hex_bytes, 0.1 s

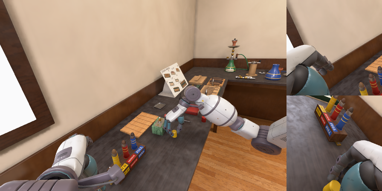R 135 538 659, 1 100 0, -98 1 -18, 19, tips 22 36 153, 34 76 154, 9 76 154. L -181 328 289, 1 89 46, 48 40 -78, 119, tips 22 14 152, 30 -130 154, 6 -130 154. Base. Camera 592, -4 40 92, 100 10 0

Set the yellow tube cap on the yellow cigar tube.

828852728800800800F5B800800800800800800800800800800800800800800800000800800800800800800800800800800800800
